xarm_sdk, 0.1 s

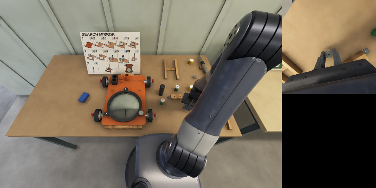R 344 -141 35, 0 -1 -100, 41 91 -1, 25. Base. Head 0 57. Camera 10 153 716, 54 0 -84, 0 -100 0
arm.set_servo_cartesian([343.9, -141.4, 34.6, -179.7, 0.1, 155.6])
arm.set_gripper_position(193)
base.move(0.0, 0.0, 0.0)
head.move(0.0, 57.0)

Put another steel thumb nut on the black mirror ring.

arm.set_servo_cartesian([352.1, -113.5, 53.0, -180.2, -0.1, 171.1])
arm.set_gripper_position(79)
base.move(0.0, -0.2, 0.0)
